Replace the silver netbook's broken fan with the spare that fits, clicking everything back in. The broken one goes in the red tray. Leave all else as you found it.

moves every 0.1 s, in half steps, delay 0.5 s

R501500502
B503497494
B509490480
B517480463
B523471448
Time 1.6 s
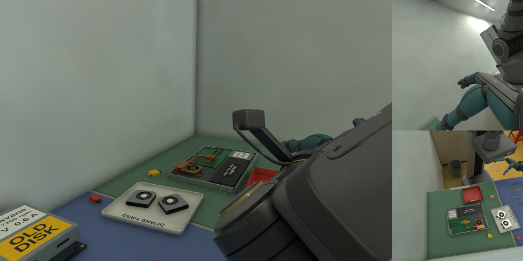C515 R543521328513512598594468492081t513490603i518589604m503590605e561470258

B526466439
R499500503 B527466437
B524470443
B519477455
B511486473
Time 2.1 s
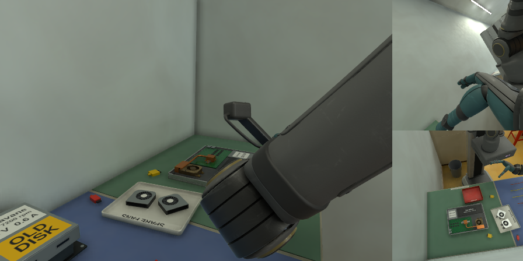C515 R544521340520512597593468485081t513490603i518589604m503590605e557470267

hold
hold
hold
hold
hold
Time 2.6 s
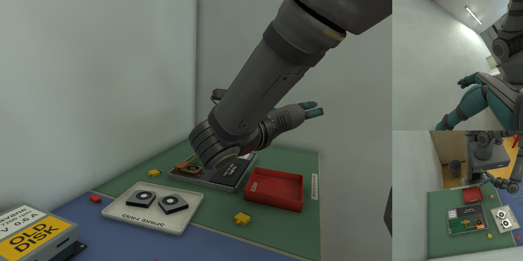C515 R549522374539512591589468467081t513490603i518589604m503590605e547470299

hold
R501500502503500501500
R500500504507498506500
R498500507511498511500
R497500510515496516500e501496508
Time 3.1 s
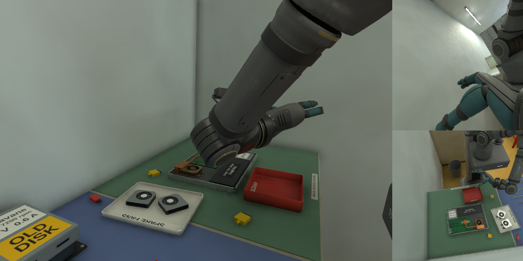C515 R549521374539512591588468466081t513490603i518589604m503590605e547470302

R498500511521494522500e503492514
R496502512527494526500e502492516
R497502514532494533500e502494516
R496502517536494538500e502494516
R496502519543492544500e505492518
R496504519547494550500e503490520
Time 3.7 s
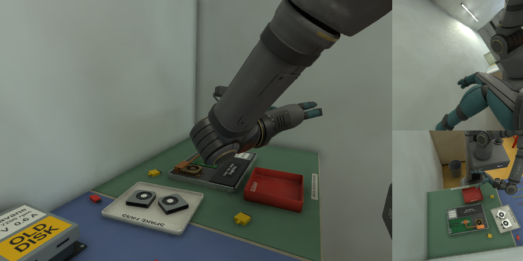C515 R549521375538509592590474465081t513490603i518589604m503590605e546471302

R496504519551496555500e504490522
R497506520555496560500e505490524
R500508522559498565500e507490525
R500510522561502571500e508488527
R500512522564504576500e509486529
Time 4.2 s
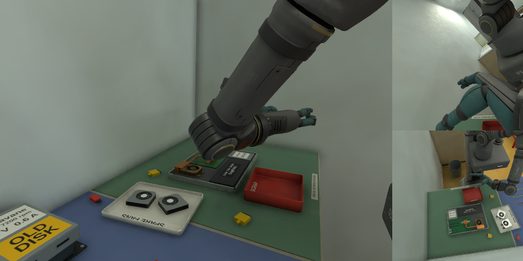C515 R548521377533496594594502467081t513490603i518589604m503590605e547469306

R498514522568508581500e511486528
R498516522569512585500e513486529
R496520523571516589500e513486529
R494522524572518592500e516486530
R490524525571522595500e515484528
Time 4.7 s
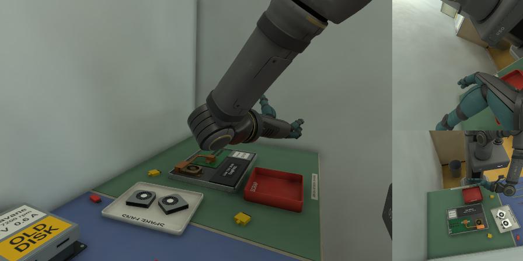C515 R548522381538472588582554482081t513490603i518589604m503590605e548467311

R487526527572526597500e517484528
R483526528570532599500e517484528
R477526530569536602500e520486529
R472522532566538605500e523484526
R466518534564540606500e525484525
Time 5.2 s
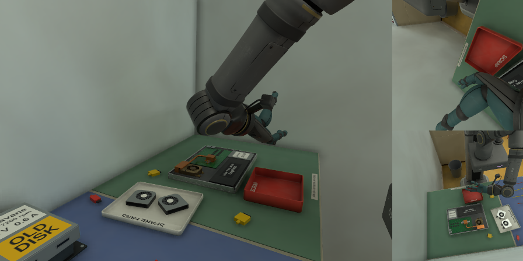C515 R548526386569464563527593523081t513490603i518589604m503590605e551464318

R462516536562542605500e524484523
R459510539559546604500e522486524
R456504541555548603500e521486522
R454498541550548601500e522486519
R455494539546550598500e522488517
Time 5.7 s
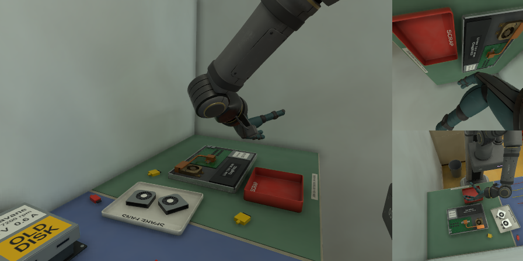C515 R545532390594498534478572566081t513490603i518589604m503590605e554461324

R457490538541550596500e521488515
R458486535538550593500e520488514
R460482535533550590500e520490512
R464478533529548585500e518492512
R467476532526546580500e517492511
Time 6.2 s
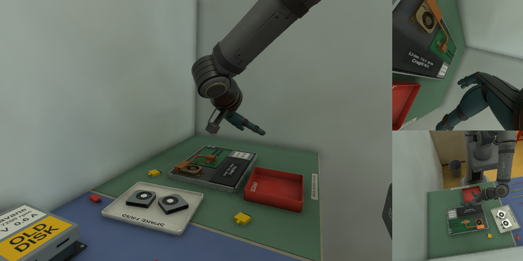C515 R536537398579559516473510596081t513490603i518589604m503590605e559458329

R471474530524544574500e514492509
R475474529520542569500e514492508
R478472526517538562500e514494508
R483474522515534556500e513494506
R486476520512530549500e510496505
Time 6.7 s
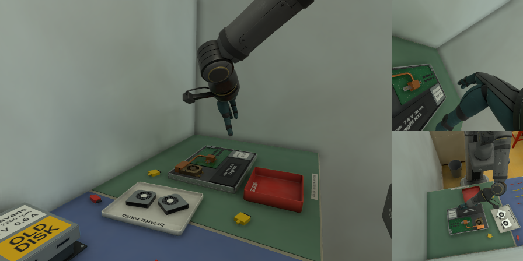C515 R525535406529594518518476595081t513490603i518589604m503590605e564456332

R490478519510524541500e510496503
R491482516507520536500e508496503
R494484511506516528500e505496502
R495488508503512520500e503498503
R498492505502508512500
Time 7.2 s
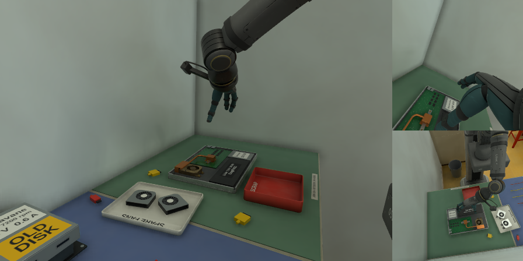C515 R517530413485593532559482579081t513490603i518589604m503590605e567454334

hold
hold
hold
R501502502
R501510502e501510502
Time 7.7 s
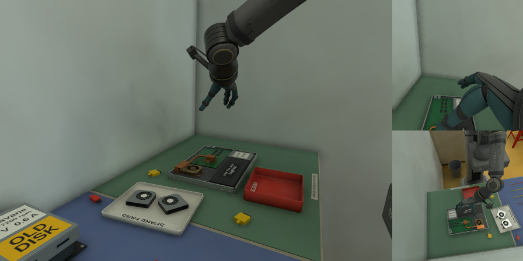C515 R514525417465583543575498566081t513490603i518589604m503590605e568454335

R500524500e500524500
R500542500e500540500
R500556500e498550501
R501560502e496554501
R501556502e498552501
R498548501e500550500
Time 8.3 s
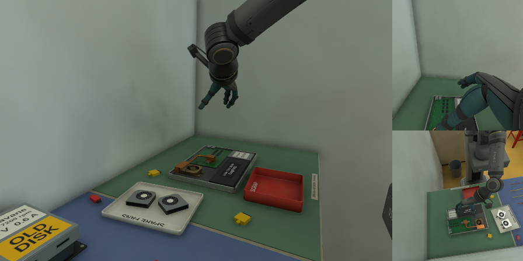C515 R514525417464582544577499564081t513490603i518589604m503590605e568454335

R498534501e506546498
R500518500
hold
hold
hold
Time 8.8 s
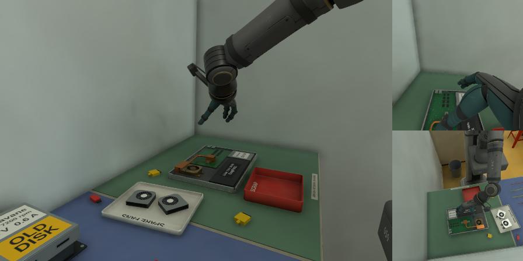C515 R514536417464582544577499564081t513490603i518589604m503590605e568464335

hold
hold
hold
hold
hold
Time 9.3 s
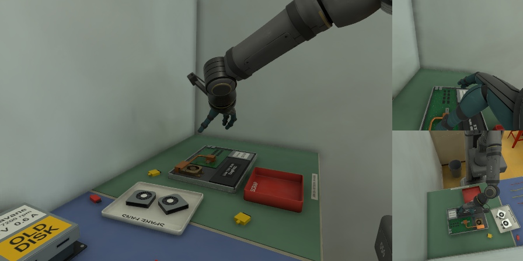C515 R514541417464582544577499564081t513490603i518589604m503590605e569470335

R499504503495496493500t500505501i500495501m500494500
R498508505492490484500t500511501i500489501m500489500
R495514508484482474500t500511501i500488501m500488500
R491520510479474467500t500512500i500489500m500488500
R491524510472470461500t500511500i500489500m500488500
R492526512472466460500t500511500i500489500m500488500
R492526512468466461500t500512500i500489500m500488500
R492528512467466464500t500511500i500493500m500495500
R491532510471470470500t500503500i500494500m500495500
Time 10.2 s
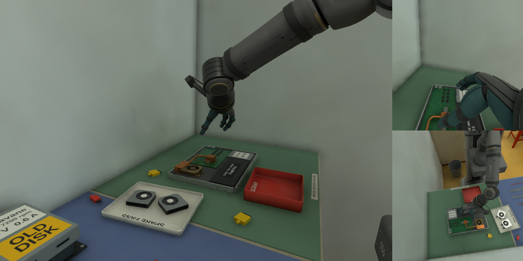C515 R514542417467585541574497567072t513497605i518581606m503582605e568471336

R495536508476474477500t500503500m500496500
R495534504484484487500t500502499i500497499m500498499
R499528503491492493500t501511498i500492498m500496499
R498520501t500501500i500499500m500499500
R500512500t500505499i500496500m500498500
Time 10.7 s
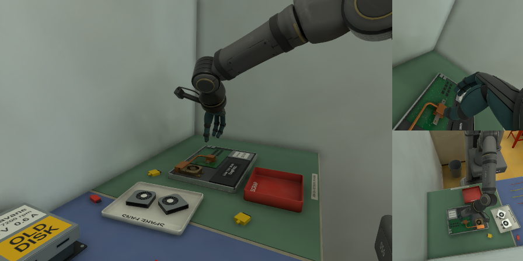C515 R513548419490599512553495585035t513515605i518563606m503563605e565478344

Rt499497501i500504501m500501501
hold
hold
Ri500501500
Rt500499500
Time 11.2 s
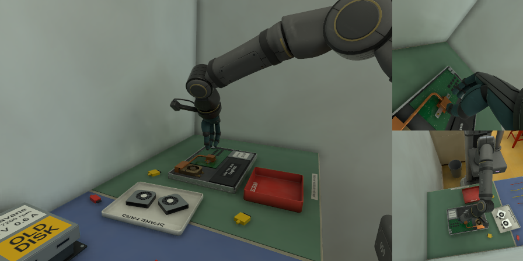C515 R512555419500600500542500591023t513522604i518556604m504559605e562484349

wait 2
R501510504
R504520505
R504528505
R503530503
R501526502
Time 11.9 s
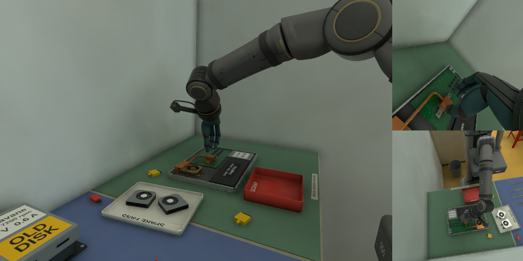C515 R512556419500600500542500591027t512520605i518559605m504559606e562484349

R500522500t500503500i500497500m500496500
R499514498t500505500i500495500m500494500
R499508498t500505500i500495500
Rt500502500i500495500m500494500
Ri500499500m500499500
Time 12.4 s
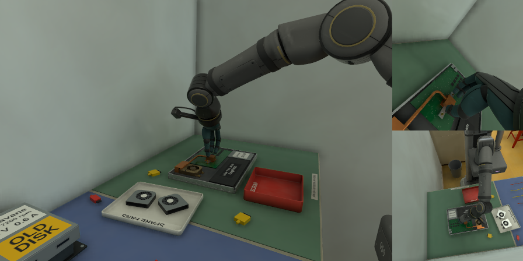C515 R513561420500600500542500591027t512519605i518559605m504559606e562485349

Rt501508498i500495498m500497498
Rt502516495i500491497m500495497
Rt502520493i499488496m500493497
hold
R500498500m500493497
R500496500t502518494
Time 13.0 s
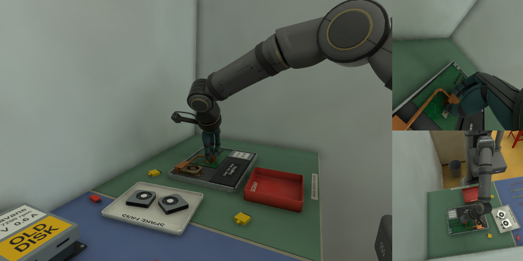C515 R513563420500600500542500591018t513523605i518554605m503554605e561487350

R500492500i500488496
R500490500
R500488500
R500486500
hold
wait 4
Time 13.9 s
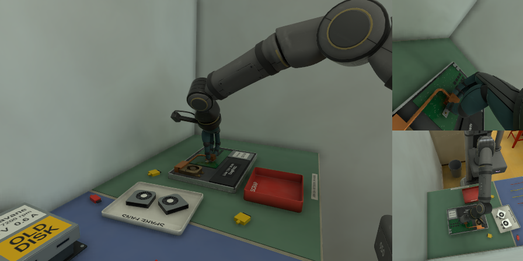C515 R512562420500600500542500591017t513524604i518554605m503554605e561486349

hold
R500492500
R503484501
R511472500
R525466503501500502500
R556466506501500504500
R590470510503500507500e561438487
R622474515503500507500t500518494m501493498e578430481
R639478515504500509500
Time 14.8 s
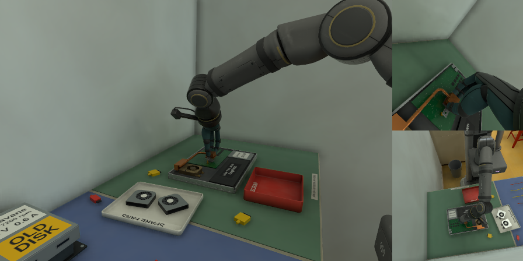C515 R513560420500600500542500591017t513524604i518554605m503554605e561485349

R646486517504500509500
R648496516504500509500
R646514517504500509500
R641530516504498509500
R628538515503498507500
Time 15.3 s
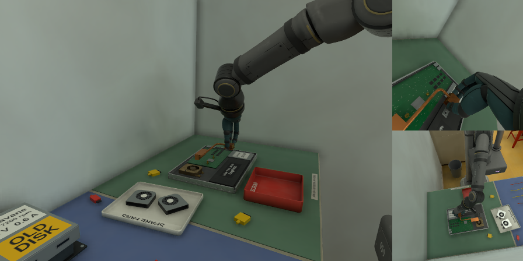C515 R529553422496600502542500591017t512524604i518553605m503554605e571475346

R609540511502498506500
R578538508501500504500
R552536506501500504500
R527536503
R513532501t502514496i499491497m500494498
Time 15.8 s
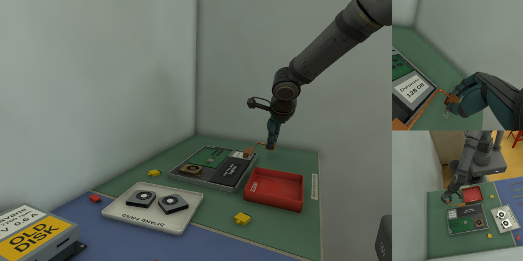C515 R561556426488599505541500591017t512524604i518553605m504554605e586465340

R504522499t501505499i500497499m500498499
R500510500t500499500i500501500m500501500
Rt500499500i500501500m500502500
Rt500499500i500502500m500502500
Rt500498500i500502500m500503500
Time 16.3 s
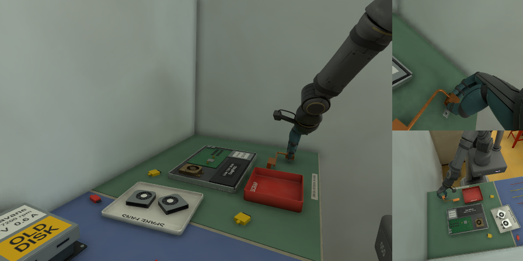C515 R575563427485599506540500592017t512524604i518553605m504554605e588465342

Rt500496500i500505500m500505500
Ri500504500m500504500
Rt501498500m500502500
hold
hold
